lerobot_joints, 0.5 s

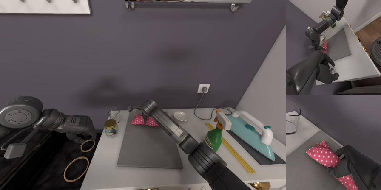R joints 64 3 -50 74 20 -86 45, 617 9 260, 0 0 -100, 100 3 0, 35, tips 18 29 125, 19 76 127, 4 81 126, -13 60 122, -34 83 111. L joints 65 78 -42 128 103 -71 -25, 368 251 383, 16 6 -99, -35 94 0, 13, tips 14 -27 124, 15 -66 125, 6 -43 74, -10 -40 66, -22 -39 59. Torso joints 257. Base. Camera 121 6 745, 87 4 -49, 4 -100 0
{"right_j1.pos": 64.0, "right_j2.pos": 2.7, "right_j3.pos": -49.9, "right_j4.pos": 73.8, "right_j5.pos": 19.6, "right_j6.pos": -86.3, "right_j7.pos": 44.8, "right_grip.pos": 36, "right_thumb_x.pos": 17.8, "right_thumb_y.pos": 28.8, "right_thumb_z.pos": 125.0, "right_index_x.pos": 19.1, "right_index_y.pos": 75.6, "right_index_z.pos": 127.5, "right_middle_x.pos": 4.1, "right_middle_y.pos": 81.3, "right_middle_z.pos": 125.8, "right_ring_x.pos": -13.1, "right_ring_y.pos": 59.8, "right_ring_z.pos": 121.8, "right_little_x.pos": -33.9, "right_little_y.pos": 83.1, "right_little_z.pos": 111.2, "left_j1.pos": 65.1, "left_j2.pos": 78.1, "left_j3.pos": -42.5, "left_j4.pos": 127.7, "left_j5.pos": 102.7, "left_j6.pos": -70.9, "left_j7.pos": -24.8, "left_grip.pos": 13, "left_thumb_x.pos": 14.4, "left_thumb_y.pos": -27.2, "left_thumb_z.pos": 124.2, "left_index_x.pos": 15.2, "left_index_y.pos": -66.4, "left_index_z.pos": 125.1, "left_middle_x.pos": 6.2, "left_middle_y.pos": -43.3, "left_middle_z.pos": 74.2, "left_ring_x.pos": -9.6, "left_ring_y.pos": -40.2, "left_ring_z.pos": 65.9, "left_little_x.pos": -21.6, "left_little_y.pos": -39.1, "left_little_z.pos": 59.5, "t1.pos": 257.4, "forward.pos": 0.0, "left.pos": 0.0, "turn_left.pos": 0.0}

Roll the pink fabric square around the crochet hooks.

{"right_j1.pos": 63.1, "right_j2.pos": 1.9, "right_j3.pos": -50.4, "right_j4.pos": 72.3, "right_j5.pos": 17.4, "right_j6.pos": -86.1, "right_j7.pos": 47.7, "right_grip.pos": 65, "right_thumb_x.pos": 14.5, "right_thumb_y.pos": 7.3, "right_thumb_z.pos": 124.5, "right_index_x.pos": 20.6, "right_index_y.pos": 85.3, "right_index_z.pos": 125.9, "right_middle_x.pos": 4.1, "right_middle_y.pos": 85.1, "right_middle_z.pos": 125.4, "right_ring_x.pos": -12.2, "right_ring_y.pos": 86.1, "right_ring_z.pos": 121.2, "right_little_x.pos": -26.6, "right_little_y.pos": 85.5, "right_little_z.pos": 109.9, "left_j1.pos": 65.1, "left_j2.pos": 78.1, "left_j3.pos": -42.5, "left_j4.pos": 127.7, "left_j5.pos": 102.7, "left_j6.pos": -70.9, "left_j7.pos": -24.8, "left_grip.pos": 14, "left_thumb_x.pos": 14.5, "left_thumb_y.pos": -27.1, "left_thumb_z.pos": 124.3, "left_index_x.pos": 14.9, "left_index_y.pos": -66.8, "left_index_z.pos": 125.0, "left_middle_x.pos": 6.1, "left_middle_y.pos": -43.6, "left_middle_z.pos": 73.8, "left_ring_x.pos": -9.6, "left_ring_y.pos": -40.2, "left_ring_z.pos": 65.2, "left_little_x.pos": -21.4, "left_little_y.pos": -39.2, "left_little_z.pos": 58.8, "t1.pos": 257.4, "forward.pos": 0.0, "left.pos": 0.0, "turn_left.pos": 0.0}
